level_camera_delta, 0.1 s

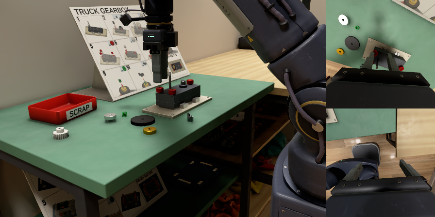R 383 46 946, 0 100 0, 62 0 78, 110. L -12 176 820, -1 100 0, 33 0 95, 38. Camera 263, -1 31 95, 100 3 0

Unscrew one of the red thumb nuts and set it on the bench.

R500500500500500500500 L541498531501545499500
